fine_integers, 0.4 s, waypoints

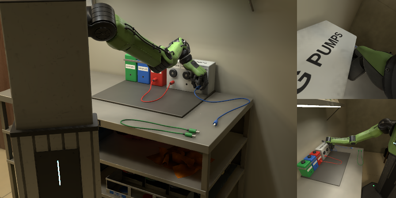R 447 -648 57, 15 -7 -99, -68 -73 -5, 20, tips 13 30 124, 22 65 125, 7 65 124, -10 43 55. Base. Camera -1263 -91 654, 92 -17 -35, -18 -98 0
44661,-64849,5673,28976,-11524,2536,1986,1348,3021,12397,2226,6512,12496,718,6501,12421,-1008,4319,5543,0,0,0

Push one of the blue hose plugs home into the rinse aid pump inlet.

43658,-64340,5629,29064,-10695,1923,1394,1512,3292,12399,2353,6220,12497,649,6190,12520,-1004,4065,6617,-22,0,-12
